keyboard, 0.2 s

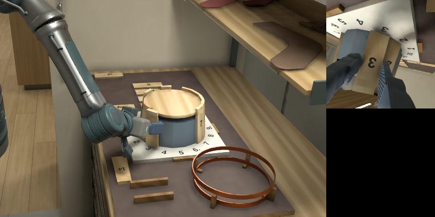R -26 594 1039, 37 45 81, -91 2 41, 37. Base. Camera 701, 2 46 89, 100 -5 0

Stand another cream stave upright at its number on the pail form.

> d2 f4 w7 x10
